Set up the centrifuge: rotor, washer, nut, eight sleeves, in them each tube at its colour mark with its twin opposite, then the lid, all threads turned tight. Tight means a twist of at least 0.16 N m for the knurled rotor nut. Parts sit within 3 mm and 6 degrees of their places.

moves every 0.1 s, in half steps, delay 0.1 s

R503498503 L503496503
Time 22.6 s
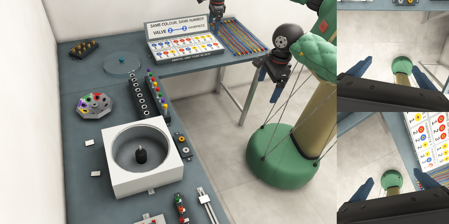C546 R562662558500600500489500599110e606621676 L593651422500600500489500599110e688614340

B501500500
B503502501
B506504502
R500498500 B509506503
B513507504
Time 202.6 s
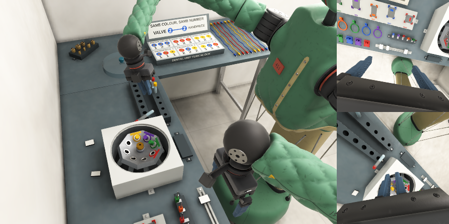C546 R481676443526596490592472474014e502601570 L541652322500600500469500595110e650616262

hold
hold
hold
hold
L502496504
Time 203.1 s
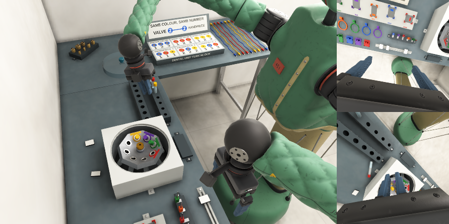C546 R481676443526596490593472474014e502601569 L541651322500600500468500595110e650616262

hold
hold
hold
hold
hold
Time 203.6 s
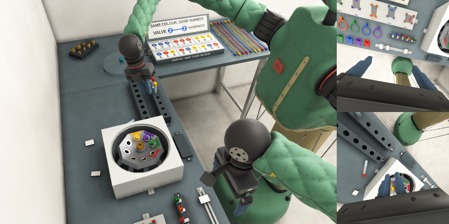C546 R481676444526596490593472474014e502601569 L541651322500600500469500595110e650616262

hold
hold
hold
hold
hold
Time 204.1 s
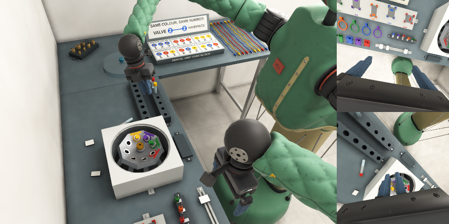C546 R481676443526596490593472474014e502601569 L541651322500600500468500595110e650616262

hold
hold
R490508503502504500520
R474522503506510500500
R454540504512518501500
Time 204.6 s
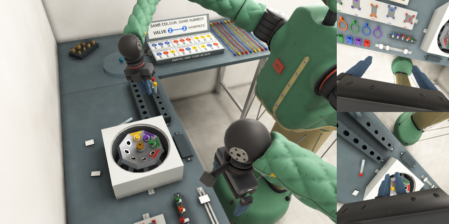C546 R480677443526596490592472472014e501601568 L541651322500600500468500595110e650616262

R436556503516524501500
R426566502518528501500e471516439
R422566504520530503500
R424564504520528503500
R426564504518528503500
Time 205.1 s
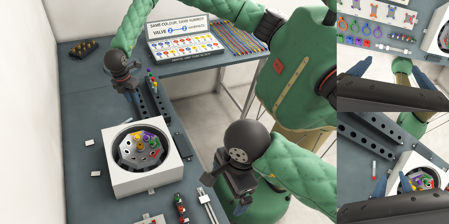C546 R462693444524597500583479448034e495605556 L541651322500600500469500595110e650616262

R424566504518528503500
R428566504518528503500e472530421
R442568503516522503500
R458572502512516503500
R478572503506510502500
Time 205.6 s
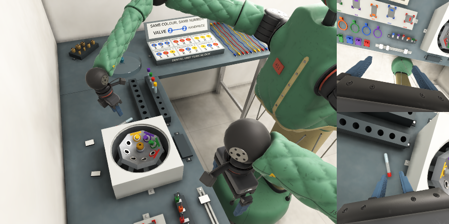C546 R445709444524597509570489429034e490610543 L541651322500600500469500595110e650616262

R492566502
R498554504
R502540504
R502518502
hold
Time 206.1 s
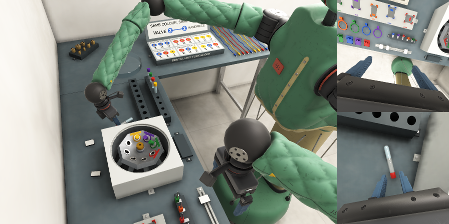C546 R442726444524596511567492426034e488619538 L541651322500600500469500595110e650616262

hold
hold
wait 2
R500498504
hold
R502498504
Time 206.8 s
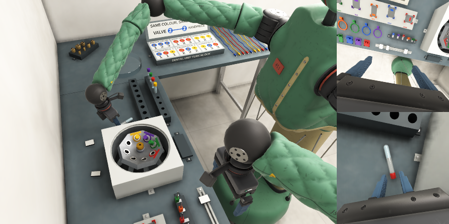C546 R442727444524597511567492426034e488619538 L541651322500600500468500595110e650616262

hold
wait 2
R500508502
R500520502500498502500
R500526502e493520472
R500524502
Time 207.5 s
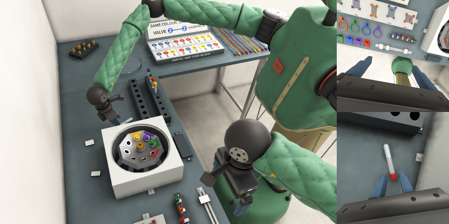C546 R442730444523597511567492426034e488621538 L541651322500600500468500595110e650616262

R500520502
R502518502
hold
R502502504
R500498504
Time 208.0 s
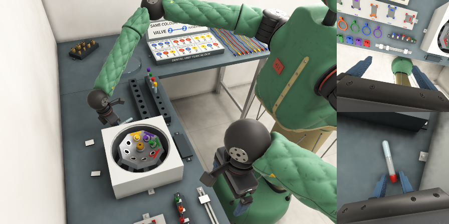C546 R442734444523597511567492427034e487623536 L541651322500600500469500595110e650616262

R500498504500500500480
hold
hold
hold
hold
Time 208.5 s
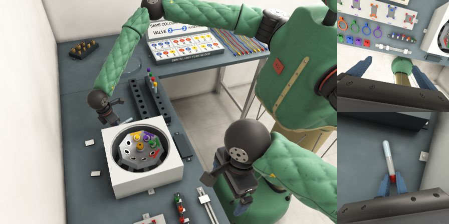C546 R441734444523597511567492427017e487623536 L541651322500600500468500595110e650616262

hold
R502484502
R502472502498498500500
R502460502492492498500
R504454504484486499500
R504448506476482499500
R503446510472478497500
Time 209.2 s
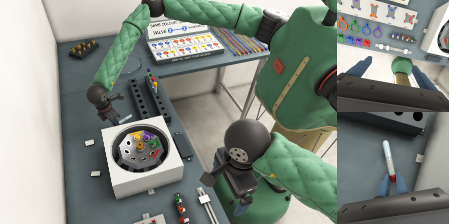C546 R442728444523597507571488431017e488620540 L541651322500600500469500595110e650616262

R506448508470476498500
R508450506470476498500
R512454505470476498500e512516541
R516458507470478496500e512514537
R522462507470478498500e512520537
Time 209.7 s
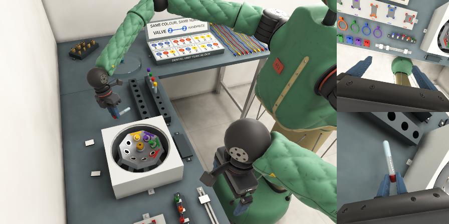C546 R444714446526595485584470455017e493621559 L541651322500600500468500595110e651616262

R526466509470476498500
R532474508470476498500
R537478510470476496500
R542482508470476496500
R544484508470476498500
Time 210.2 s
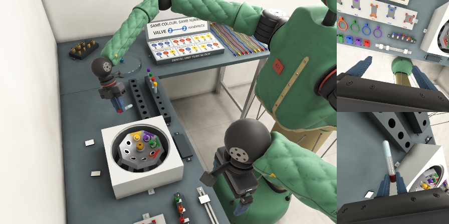C546 R450707447533589468590460481017e498626570 L541651322500600500469500595110e650616262

R547484510470476498500
R547484510470476498500
R549484509470476498500
R549486509470476496500e513534521
R549484509470476496500e513532519
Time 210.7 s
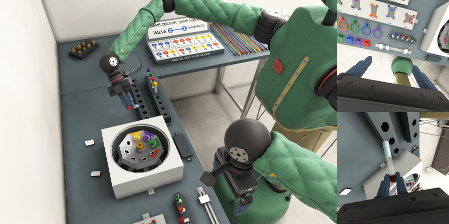C546 R462704449543577454590457512017e504635581 L541651322500600500469500595110e650616262

R547484510470476498500e511532515
R547484512470478498500e513532517
R547484512470476498500
R549482511470476498500
R551484511470476496500
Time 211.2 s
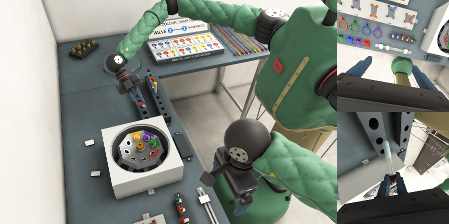C546 R474700451555562445583463542017e509641588 L541651322500600500469500595110e650616262

R549482513470476496500
R547484512470476498500
R549484511470476498500
R547484514472476497500e502522498
R547484514472476497500
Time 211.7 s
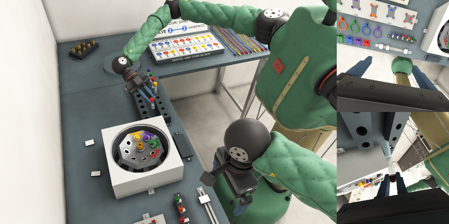C546 R487696454569545444570476567017e512649592 L541651323500600500469500595110e650616262

R547484514470476498500
R547486514472476497500
R545490514474478497500
R535500510478484497500
R522512509484488497500
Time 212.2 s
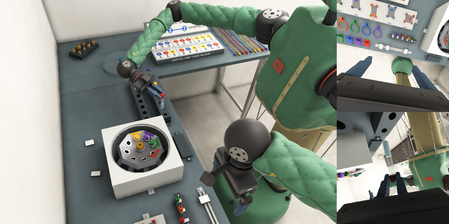C546 R498693457581530450554494584017e515654594 L541651323500600500469500595110e650616262

R512522505
R506524502e491510486
R502514502
R502504502
R500498502500500502500
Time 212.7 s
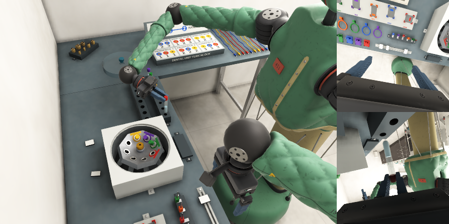C546 R501698458584526453549500587017e515658593 L541651322500600500469500595110e650616262

hold
hold
R502504500
R502512498
R502516500
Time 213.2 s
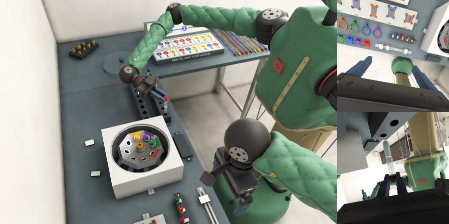C546 R501699458584526453549500587017e515658593 L541651323500600500469500595110e650616262

R502516502
R502518502
R502524502
R502530502
R502534500
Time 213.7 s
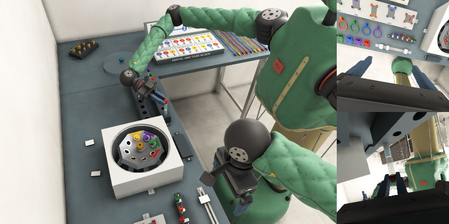C546 R501704458584526453549500587017e515660592 L541651322500600500469500595110e650616262

R502530500
R502522502500500500516e491508484
R502510502
hold
hold
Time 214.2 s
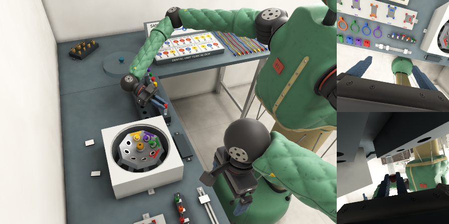C546 R501711458584526453549500587018e514662591 L541651322500600500469500595110e650616262

R502498502
hold
hold
hold
hold
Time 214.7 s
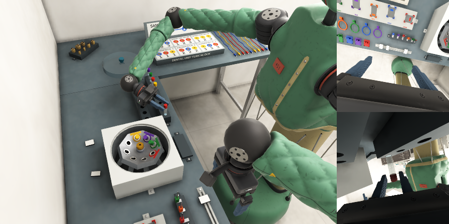C546 R501711458584526453549500587033e514662591 L541651322500600500469500595110e650616262

hold
hold
hold
R502498502502500506500
R502498502507500512500
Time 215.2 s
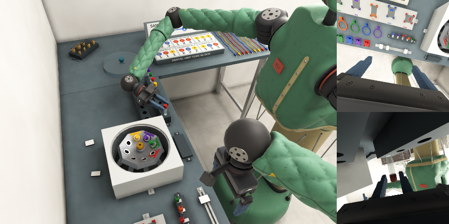C546 R501711458584526453549500587033e514662591 L541651322500600500469500595110e650616262

R502496502511500519500
R500496502515500527500
R500498502518500531500
R500498502518500533500
R500498502518500531500
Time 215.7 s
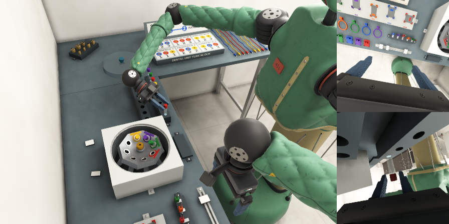C546 R501711458577547457549500587033e514656592 L541651323500600500468500595110e650616262

R500496502516500529500
R500498502515500527500
R500496504515500527497
R500496504515500527500e487470489
R500498502513500525497
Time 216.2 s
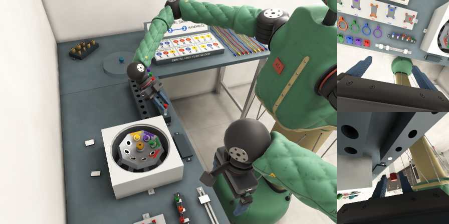C546 R501711458562571465549500587033e513649593 L541651322500600500469500595110e650616262

R500496502513500525500
R500496502513500525500
R502496502513500525500
R502498502515500525500
R502498504515500527500
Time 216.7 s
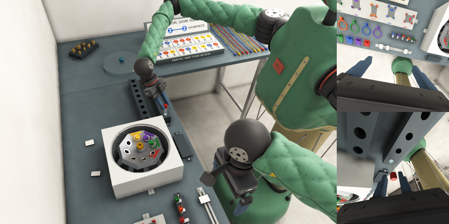C546 R501711458543587475549500587030e511643592 L541651322500600500469500595110e650616262

R500496502518500529500
R500496502518500531500
R502496500518500533500
R502496502518500533500e478478469
R500494502518500531500
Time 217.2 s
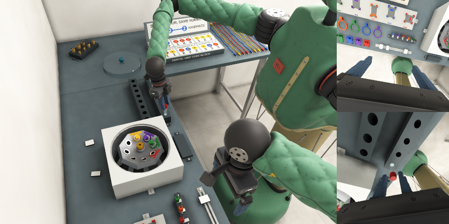C546 R501711458518598490549500587030e508637588 L541651322500600500469500595110e650616262

R500496504513500525500
R502498502509500516500
R500496504504500508500
hold
hold
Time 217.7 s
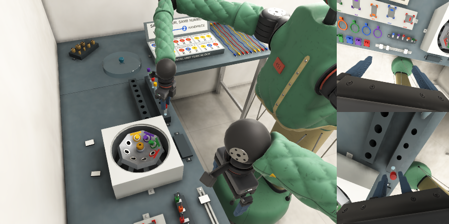C546 R500710458500600500549500587030e505634583 L541651322500600500469500595110e650616262

hold
hold
hold
R502500500
hold
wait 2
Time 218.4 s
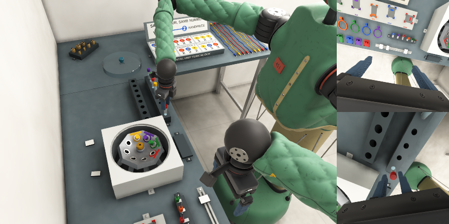C546 R500711458500600500549500587030e505634583 L541651322500600500468500595110e650616262

R502498504500500500484
hold
R502498502
hold
R502490502
R502478502
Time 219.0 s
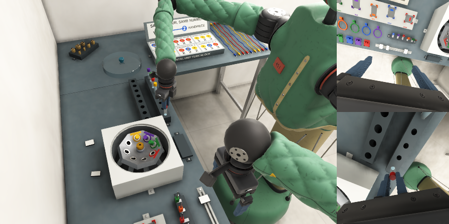C546 R500711458500600500549500587017e505634583 L541651322500600500469500595110e650616262

R502458502
R502434502e500468498 Le490500501
R500414502e500460496
R500402502500502498500e502458500
R498406498502510496500e498462494
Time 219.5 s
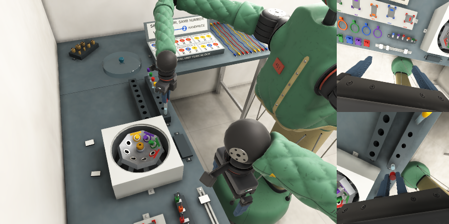C546 R500696458500600500549500587017e506625584 L541651322500600500469500595110e650616262

R494418496502518492500e493472482
R492440492502522492500e491476484
R494464496502518494500e491488482
R494476494504518494500e489494483
R491474490504522492500
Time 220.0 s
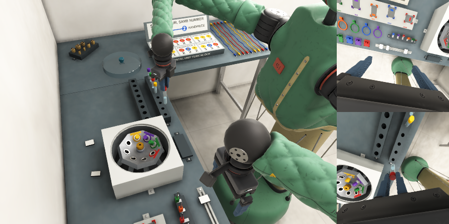C546 R499680457506600501562495579017e505619581 L541651322500600500469500595110e650616262

R489476481503526490500
R484480469503530488500
R484488459503534488500
R482496453503534488500
R479500447503534488500
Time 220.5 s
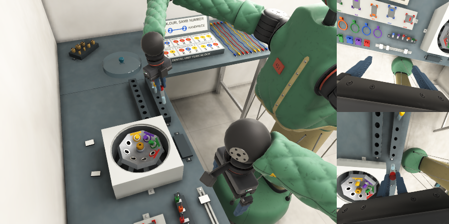C546 R495675448516599502579486559017e500618572 L541651322500600500469500595110e650616262

R479502445503536488500e471502437
R479502445503536488500e473502437
R479500445503536488500e475506439
R479502445503534488500e477510441
R479500443501534488500e479508443
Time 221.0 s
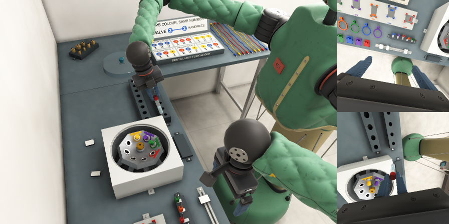C546 R489676433528596499592474530017e493618558 L541651322500600500468500595110e650616262

R479500445501534488500
R479500443503536488500
R479502445503536488500
R479502443503534488500
R479500443503534488500
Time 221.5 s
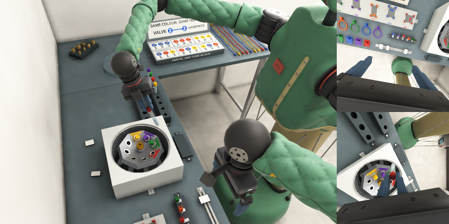C546 R483677419536593492593464502017e490619548 L541651322500600500468500595110e650615262

R477500443503536488500
R477500445503536488500
R477502443503536488500
R483510449501530488500e489514444
R490528460502522492500
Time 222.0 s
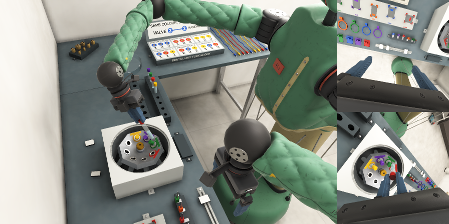C546 R477678403543589483584453472017e487621535 L541651322500600500468500595110e650615262

R497536476500516496500
R503536490
R506526498500502500500
R504510502
hold
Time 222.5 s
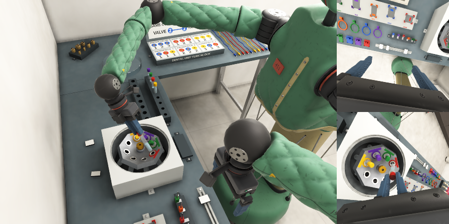C546 R476686397545587478578450462017e486625531 L541651322500600500468500595110e650615262

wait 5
R502496504
hold
hold
hold
R506506500
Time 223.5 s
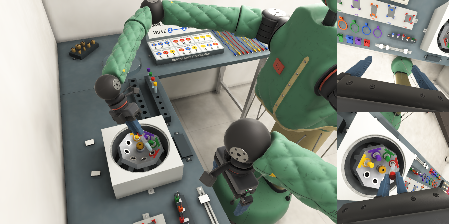C546 R476687397545587478578450462017e486625531 L541651322500600500469500595110e650615262

R512518497
R518532495500500502500
R524540493
R531552488
R535562486
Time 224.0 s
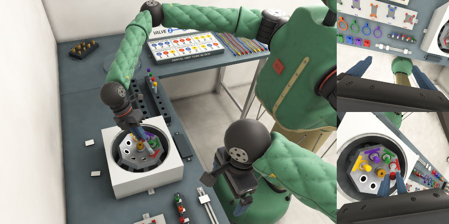C546 R481696395544587479578451462017e486630529 L541651322500600500468500595110e650615262

R529556488
R522538493
R514520495
R510510499500500500505e497504484
Re499504484
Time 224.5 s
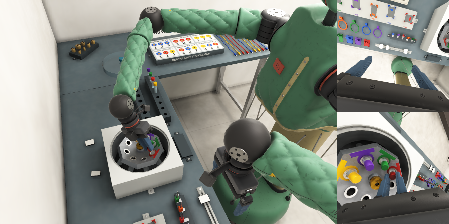C546 R485706392544587479578451462017e485635527 L541651322500600500469500595110e650615262

hold
hold
hold
hold
hold
R494482504
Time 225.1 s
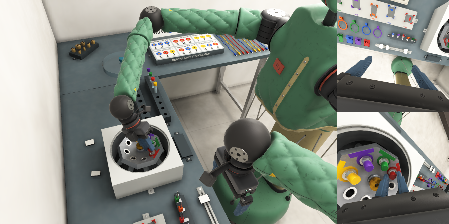C546 R486706392544587479578451462022e485634527 L541651322500600500469500595110e650616262

R487464511500500500509
R485450525498496502500
R490448545498492506500
R496464576499482510500
R503486604499472512500e511490563
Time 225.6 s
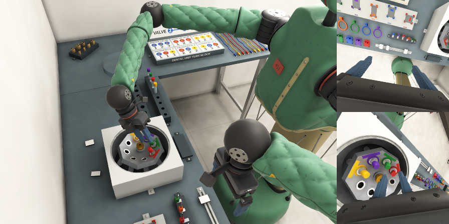C546 R483697399542588480581453465031e486630532 L541651322500600500469500595110e650616262

R506500620499466514500e516492579 Le486504501
R506500622499466516500e520490577
R506504622499466516500e524494581
R506498620499466516500
R508500620499466516500
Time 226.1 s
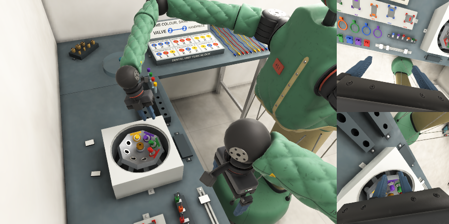C546 R484697429534593490593465492031e492626555 L541651322500600500468500595110e650616262

R508500622499466514500
R506500620499466514500
R504500622499466516500e546500586
R506502618499466516500e550496583
R506500618499466516500e556502585
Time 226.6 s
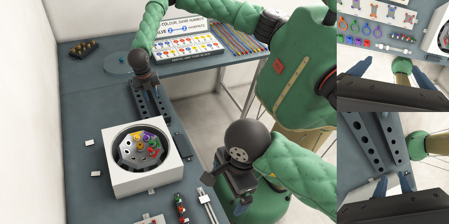C546 R485697460522597497595479522031e504625581 L541651323500600500469500595110e650616262

R506500618499466514500e563506587
R504500618499466514500e569508587
R504502618499466516500e577510588
R506504608499468516500e574512576
R504514580499472514500
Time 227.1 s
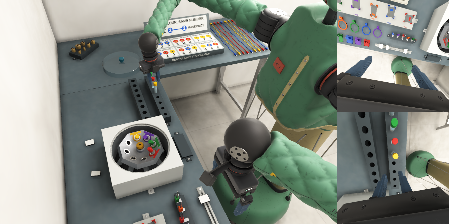C546 R487699493507600500584494553031e527627610 L541651323500600500468500595110e650616262

R500524548499476512500
R499538518500482508500
R500542504500486506500
R500538500500492504500
R502532500
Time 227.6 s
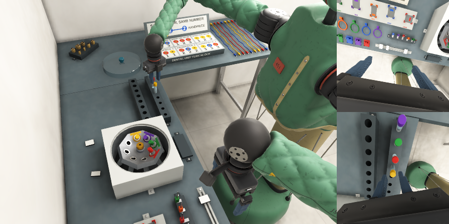C546 R486707500500600500575500566031e533630615 L541651323500600500469500595110e650616262

R504516500
hold
hold
hold
hold
hold
